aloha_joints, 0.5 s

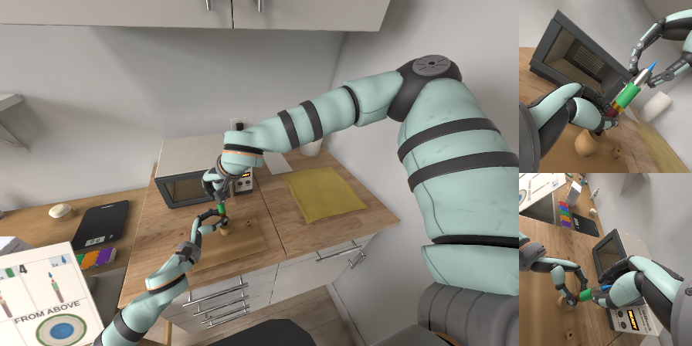R joints 113 52 -100 117 -120 53 -134, 442 -22 312, -3 -5 -100, 78 63 -5, 18, tips 12 24 104, 20 55 105, 5 54 105. L joints 16 25 -43 115 -10 -28 137, 439 -24 225, 26 -96 -7, -97 -26 0, 9, tips 13 -28 106, 19 -50 104, 3 -50 102. Torso joints 296. Base. Camera 114 -26 673, 71 -24 -66, -30 -95 2
[0.280, 0.435, -0.748, 2.005, -0.179, -0.481, 2.390, 0.12, 0.013, -0.028, 0.106, 0.019, -0.050, 0.104, 0.003, -0.050, 0.102, 1.976, 0.900, -1.749, 2.039, -2.088, 0.926, -2.332, 0.22, 0.012, 0.024, 0.104, 0.020, 0.055, 0.105, 0.005, 0.054, 0.105, 0.296, 0.000, 0.000, 0.000]

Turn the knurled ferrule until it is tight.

[0.280, 0.435, -0.748, 2.004, -0.179, -0.480, 2.390, 0.00, 0.014, -0.048, 0.099, 0.018, -0.042, 0.101, 0.004, -0.041, 0.098, 2.058, 0.766, -1.779, 2.044, -2.281, 1.299, -1.835, 0.00, 0.013, 0.036, 0.101, 0.019, 0.049, 0.104, 0.005, 0.049, 0.104, 0.296, 0.000, 0.000, 0.000]
